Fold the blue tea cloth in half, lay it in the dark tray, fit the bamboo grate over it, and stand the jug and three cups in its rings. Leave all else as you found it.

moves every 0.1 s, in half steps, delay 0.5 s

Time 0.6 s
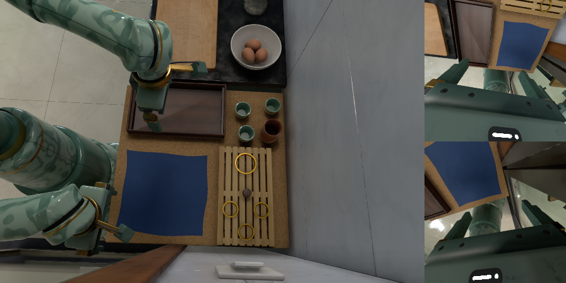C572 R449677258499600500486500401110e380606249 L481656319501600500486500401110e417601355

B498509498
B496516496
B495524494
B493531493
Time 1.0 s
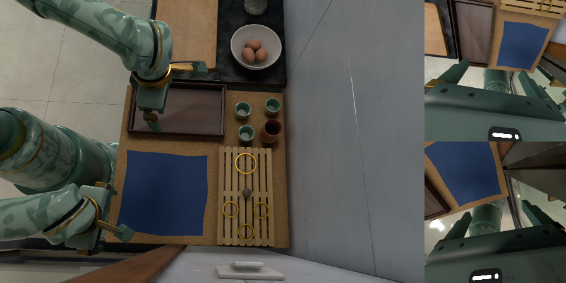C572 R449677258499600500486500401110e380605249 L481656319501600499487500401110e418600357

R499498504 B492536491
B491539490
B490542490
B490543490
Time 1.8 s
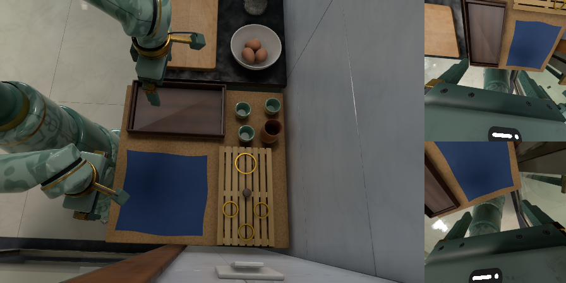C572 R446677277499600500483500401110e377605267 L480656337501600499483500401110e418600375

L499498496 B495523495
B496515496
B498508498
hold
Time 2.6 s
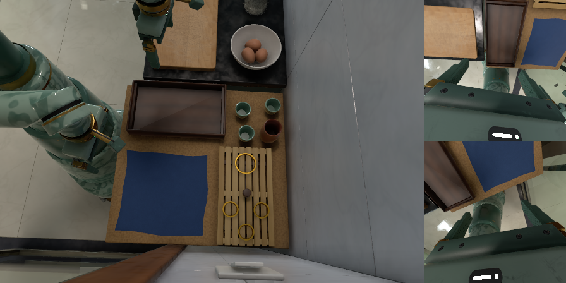C572 R442677301499600500478500402110e373605297 L479656359501600499479499402110e419600402

E500495
E500477
E500455
E501442
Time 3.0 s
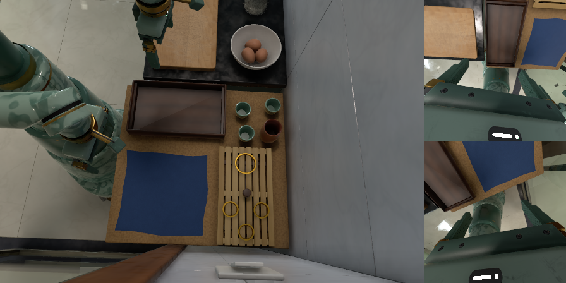C572 R442677301499600500478500402110e373605297 L479656359501600499479500402110e419600402

E501450
hold
hold
hold
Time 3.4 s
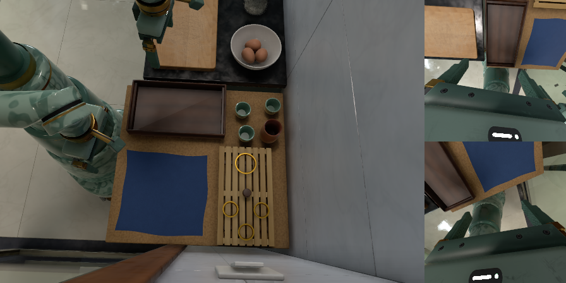C572 R442677301499600500478500402110e373605297 L479656359501600499479499402110e420600402

hold
hold
hold
R500498500500498500460 L499500498500502500460
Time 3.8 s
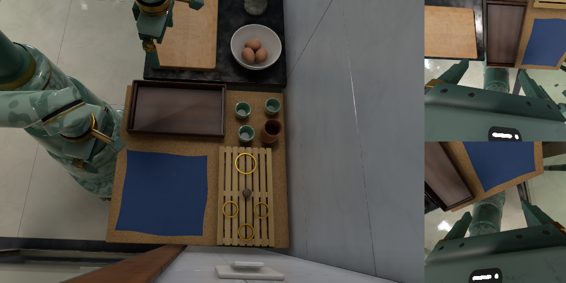C572 R442677301499600500478500402110e373605297 L479656359501600499479499402110e420600402

R504496493499492502460 L499498488498508499460
R510490483495484505460 L500496475495518497460
R514486474494476508470 L500496463495528495470
R519482468494468508500 L500496454492534494500
R520482466492466510500 L500496452492536494500
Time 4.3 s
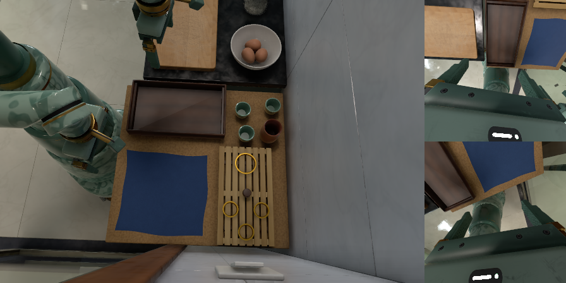C572 R442677301499600500479500402099e373605297 L479656359501600499478499402092e420600402

R519482464490466511500 L499494451492538494500
R522480465492466510500 L499496451492538494500
R522480465492466510500 L499496451492538494500
R521480463492466510500 L499494451492538494500
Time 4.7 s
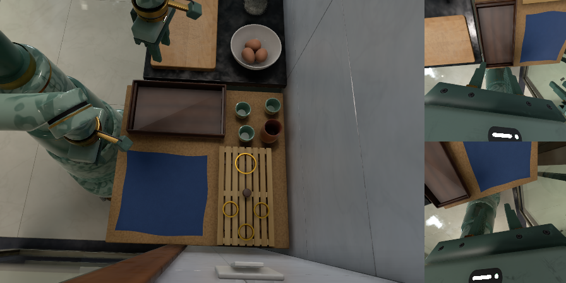C572 R445675296495600496496496400040e377605294 L479656352503600495460497408040e421600401

R519480464492466510500 L497494451490538494500
R520480466490466511500 L497494451490538494500
R522480465490466509500 L497494451492536494500
R522480465492464508500 L499494451492536494500
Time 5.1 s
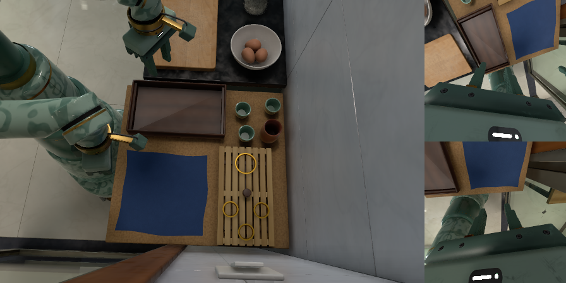C572 R449671289489599489519491402040e383604291 L479655342505599489439495421040e424598399

R522482465492464510500 L497494451490538494500
R521482463492466510500 L497494451490538494500
R524480465492466510500 L497494451492536494500
R522480465492466510500 L497494451492536494500
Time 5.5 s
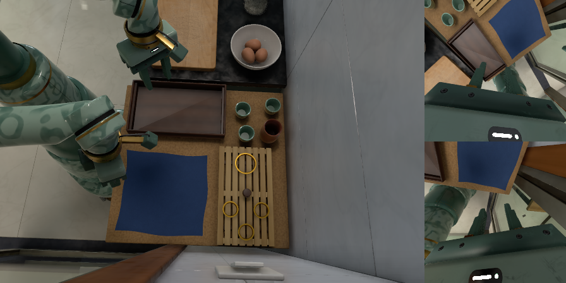C572 R454666280486597479547488413040e391601285 L478654330506598481417494444040e428596396

R521480463492466508500 L497494451492538494500
R522480465492466508500 L495494452492538494500
R524480465492466510500 L497494455492534494500
R524480467492466510500 L497494464493528496500
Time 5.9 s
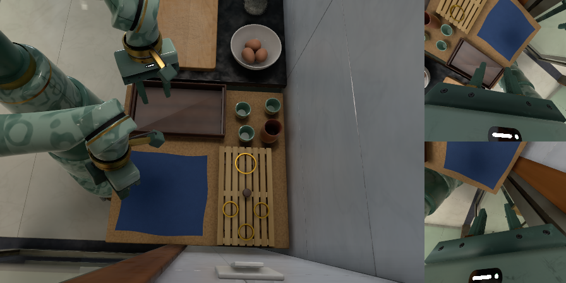C572 R459663273485594470569488429040e396599280 L478653320503597474405495470040e431592391

R524478465490466509500 L498496476495520497500
R522480465492466508500 L499498488498510499500
R522480467492466510500
R524480467492466510500
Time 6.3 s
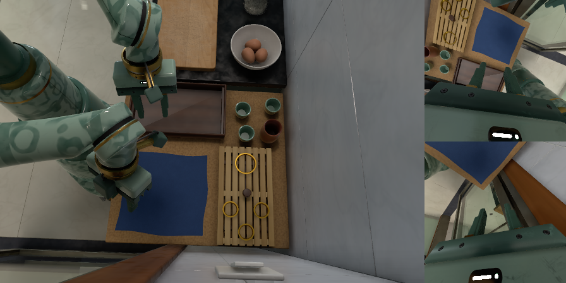C572 R463659266487592462584490446040e399596277 L477652311500595469400499494040e434589386

R523480469492468508500
R518484475493474506500
R512490482497482505500
R506494490499492502500
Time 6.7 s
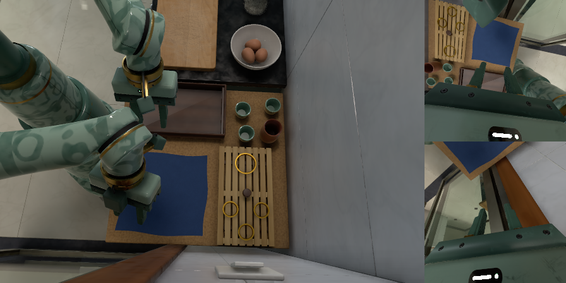C572 R469654257491588453596495473040e404592271 L477651306498594467400500507040e436585382

hold
hold
hold
hold
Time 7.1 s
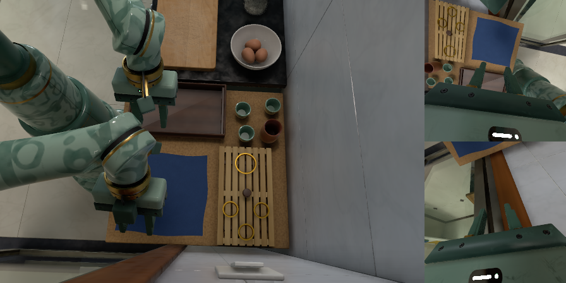C572 R473651252496586448600500493040e405590267 L477651306498594467400500506040e436585382

R499500502
hold
R499498502
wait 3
R500502500 L498502501
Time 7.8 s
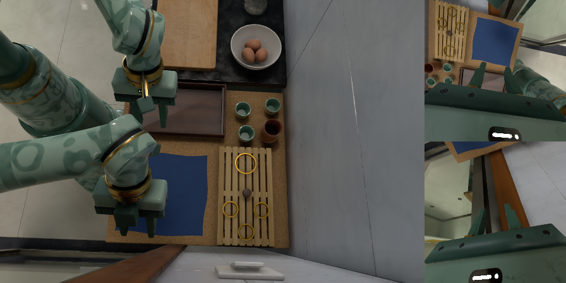C572 R473651251496585448600500493040e405590266 L477652306498594467400500506040e436585382

R500508500e499506496 L498508501e500508500
R498514501e498518499 L499516498e499518498
R498524501e496530501 L500524500e498528499
R500532500e497538505 L500530500e498534499
R500540500e497544505 L498538501e498540499
R500546500e497546505 L500546500e497542497
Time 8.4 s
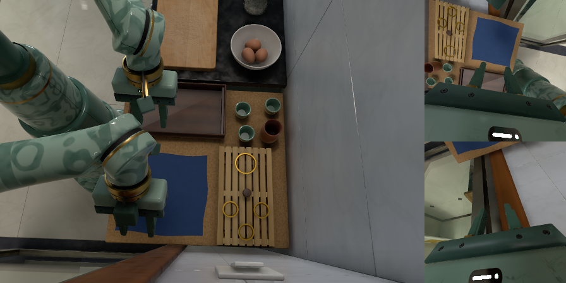C572 R473651251496585448600500493040e405590267 L477652306498594467400500506040e436585382

R500552500e500546506 L500554500e498542494
R500550500e500546506 L500552500e499542496
R500544500e499546502 L500544500e498544499
R498540501e496546501 L498540501e498546501
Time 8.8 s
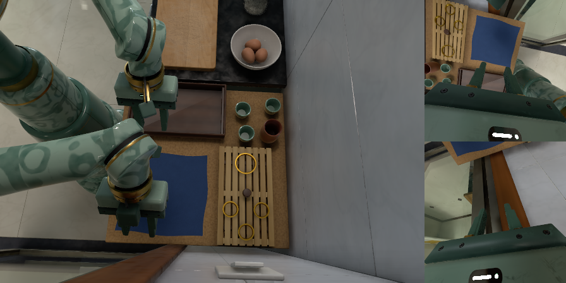C572 R473657251496585448600500493040e405598267 L477658306498594467400500506040e435593382

R498540501e497546503 L498540501e498544501
R501542502e499544502 L499542502e500544500
R501544502e499544502 L500544500e500544500
R500542500e498546501 L500542500e500546500
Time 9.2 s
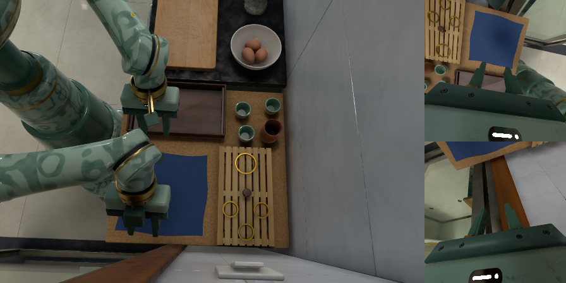C572 R473667251496585448600500493040e405605268 L477668306498594467400500506040e435600381

R498542501e497548503 L500542500e498546501
R498542501e497546503 L499544502e498546501
R499542502e499544502 L498542501e500544500
R500540500e498544501 L500538500e500544500
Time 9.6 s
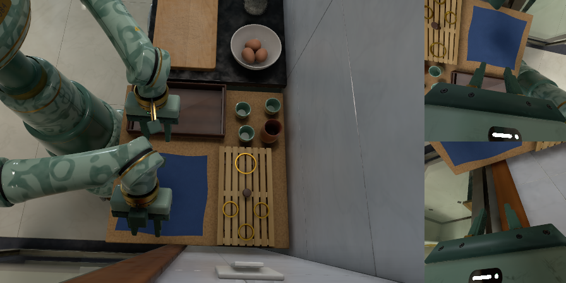C572 R473676251496585448600500493040e405615269 L476677306498594467400500506040e435609381

R500542500e499546502 L500540500e500544500
R500540500e499546502 L498540501e500544500
R500540500e499544502 L498542501e500544500
R500538500e498544501 L500540500e500544500
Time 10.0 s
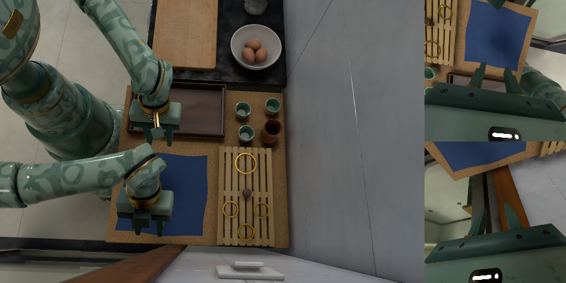C572 R473686251496585448600500493040e405625269 L477687306498594467400500506040e435619381

R500540500e498546501 L500540500e500546500
R500542500e498548501 L500540500e500546500
R498544501e499548502 L498544501e500546500
R498540501e499546502 L500542500e500546500
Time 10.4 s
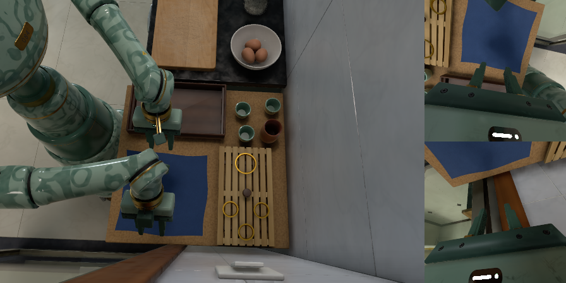C572 R473696252496585448600500493040e405637270 L477696306498594467400500506040e434631381

R500540500e499546502 L501540502e501546502
R500542500e499546502 L500540500e501546502
R499542502e499548502 L500542500e500546500
R499540502e497548503 L498542501e500548500
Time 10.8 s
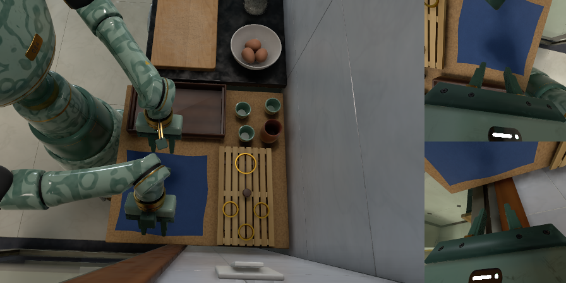C572 R473704251496585448600500493040e404644270 L477704306498594467400500506040e434638381

R500538500e497548505 L498538501e499548502
R500532500e497548505 L500532500e499548502
R500522500e497544505 L500522500e499544502
R500514500e497528505 L498514501e499528502
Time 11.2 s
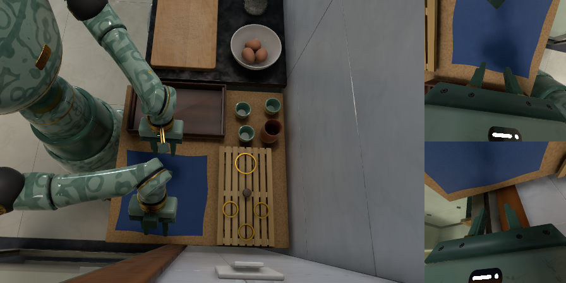C572 R473714251496585448600500493040e404657271 L477715306498594467400500506040e434651381

Re497512505 Le500510500
hold
L500500500
R500500500
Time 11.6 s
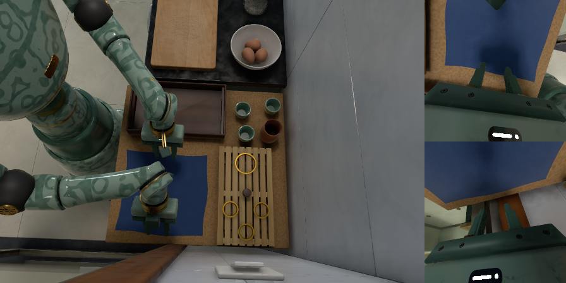C572 R473721252496585448600500493040e404664271 L477722306498594466400500506040e434659382

hold
R500502500 L498502501
R496518501500498500500 L498514501
R494534502 L498528501
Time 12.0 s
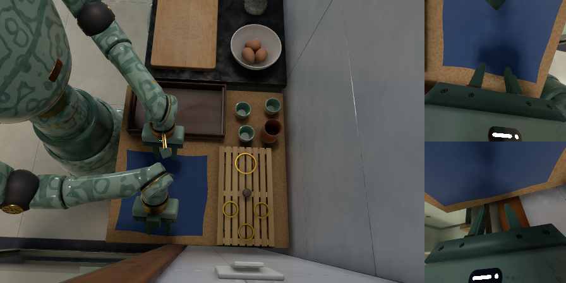C572 R473723252496585448600500493040e403668272 L476723306498594467400500506040e434662382

R492540500 L498534501
R494538500499498498500 L499530502
R496526499 L499520502
R498512499 L498510501
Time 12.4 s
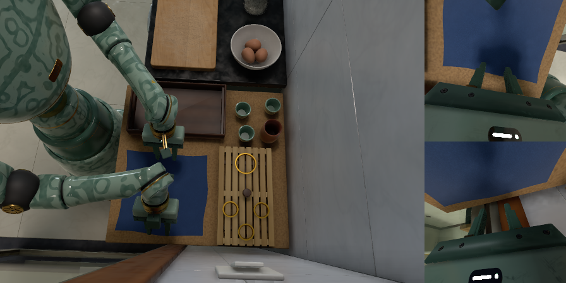C572 R473723252496585448600500493040e404668272 L477724306498594466400500506040e434662382

R499504498 L499506498
R499504498 L499504498
R499506496 L499504498
L499504498
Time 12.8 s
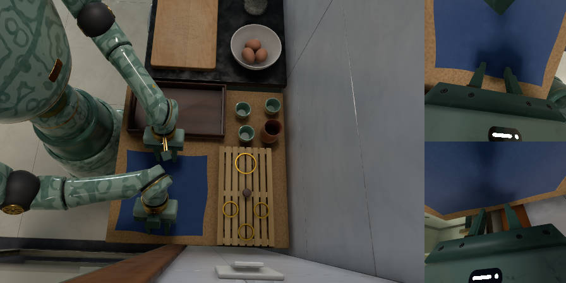C572 R472732252497585448600500495040e403668272 L476730306498594467400500506040e435661381

L499504498
R499506496
hold
hold
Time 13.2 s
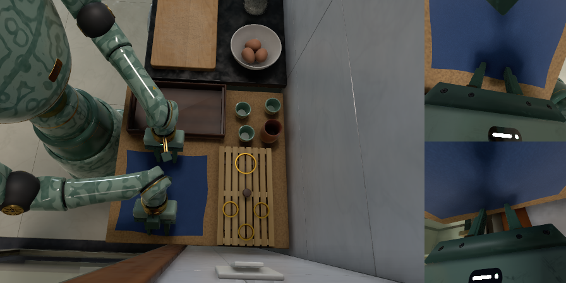C572 R472732251498585448600500495040e403668272 L476732306498594467400500506040e435661380

R499506496500500500490 L499504498501500502490
R499506496500500500490 L499504498501500502490
R499506496500500500490 L499504498500500500490
hold
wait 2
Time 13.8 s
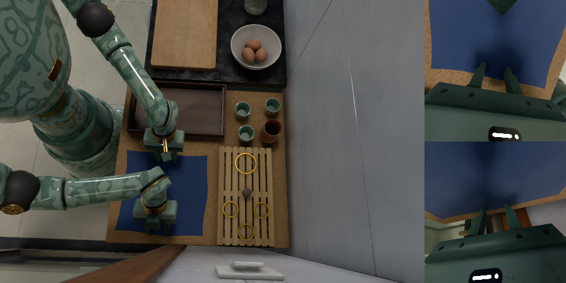C572 R472733251497585448600500495035e404668272 L476732306498594467400500506035e435661379

R501506498502500499490 L498504499501500502490
R501506498502500499490
R499506498499500498497 L500504500500500500497
hold
R499506498500500500500
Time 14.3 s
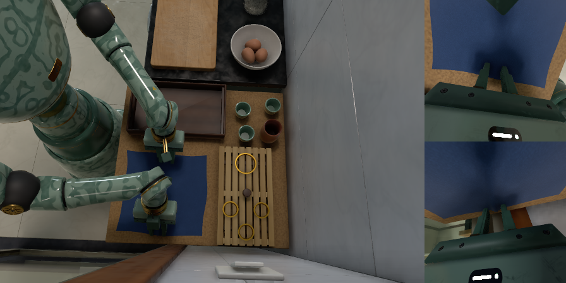C572 R471733251497585448600500495026e404668272 L476732306498594467400500506025e435661379

hold
hold
hold
R500500500 L500500500
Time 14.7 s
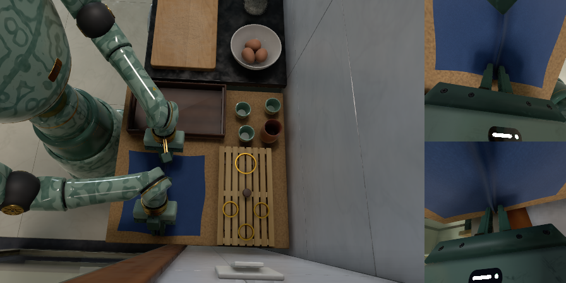C572 R472733251497585448600500495014e404668271 L476732306498594467400500506013e435660379

hold
hold
L500500500
hold
hold
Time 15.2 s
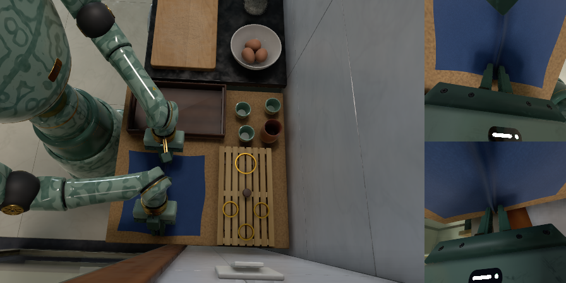C572 R471732251497585448600500495014e403668272 L476732306498594467400500506013e435661379

R499502498 L500502500
R499504498500500500487 L499502498500500500488
L499504498
hold
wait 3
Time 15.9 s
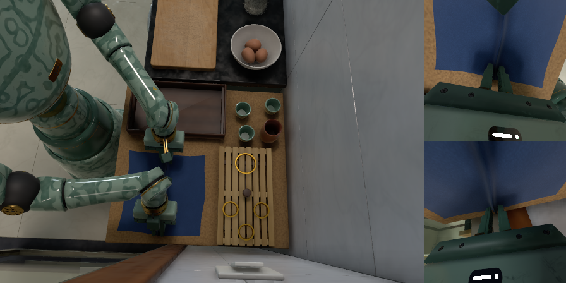C572 R472733251497585448600500495014e403668271 L476732306498594467400500506013e435660379

R498472501506500498500 L502476499499502498500
R496442501511502495500 L506450500501504498500
R489426505520504489500 L509430504505510495500
R484424508527506485500 L514426505507516494500
R482432509531506484500 L518432506509518494500
R482444511531508484500 L520442505509518494500
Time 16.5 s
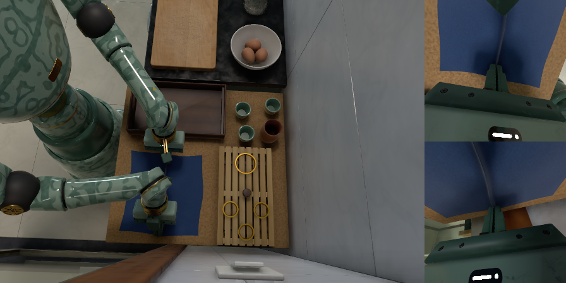C572 R472733251497585448600500495002e404668271 L476732305498594467400500506002e435660379

R481454513531508484500 L520452505508520492500
R482458517533508483500 L520458505508520492500
R482462519533510483500 L520462505507522494500
R480466520531512486500 L522464507507522494500
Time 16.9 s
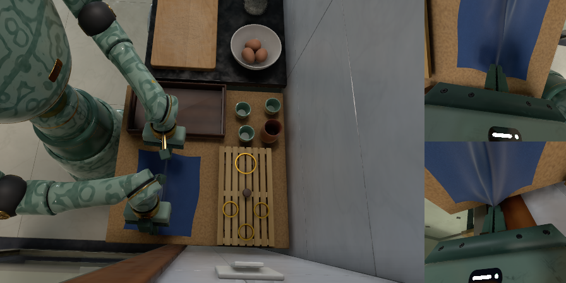C572 R469717252505593463599491491002e394671269 L479717306499595470401504515002e437660381

R481470522531512486500 L522468507509522494500
R482472525532514487500 L522472507508524492500
R483476529532514487500 L524474506508526492500
R482480534532516489500 L527478509509526494500
